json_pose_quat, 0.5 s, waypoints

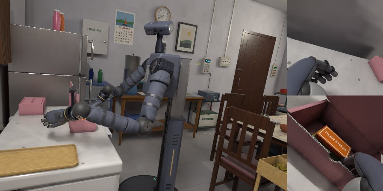R 447 49 868, -3 -2 -100, 90 43 -3, 47, tips 15 15 124, 21 76 125, 3 77 125, -13 79 122, -27 81 109. L 595 293 960, 21 -89 -41, -94 -30 17, 65, tips 15 -6 125, 21 -87 126, 4 -87 126, -12 -87 122, -27 -89 109. Base. Camera 313 1218 1281, -15 -97 -19, -99 13 10
{"right": {"position": [0.447, 0.049, 0.868], "rotation": [0.007, -0.532, -0.847, 0.016], "gripper": 0.047, "thumb": [0.015, 0.015, 0.124], "index": [0.021, 0.076, 0.125], "middle": [0.003, 0.077, 0.125], "ring": [-0.013, 0.079, 0.122], "little": [-0.027, 0.081, 0.109]}, "left": {"position": [0.595, 0.293, 0.960], "rotation": [0.372, 0.705, -0.459, 0.392], "gripper": 0.065, "thumb": [0.015, -0.006, 0.125], "index": [0.021, -0.087, 0.126], "middle": [0.004, -0.087, 0.126], "ring": [-0.012, -0.087, 0.122], "little": [-0.027, -0.089, 0.109]}, "base": [0.000, 0.000, 0.000]}

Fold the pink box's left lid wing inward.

{"right": {"position": [0.445, 0.047, 0.853], "rotation": [0.012, -0.532, -0.846, 0.028], "gripper": 0.052, "index": [0.021, 0.082, 0.126], "middle": [0.004, 0.081, 0.126], "little": [-0.027, 0.082, 0.109]}, "left": {"position": [0.597, 0.294, 0.959], "rotation": [0.376, 0.705, -0.457, 0.392], "gripper": 0.066, "middle": [0.004, -0.088, 0.125]}}
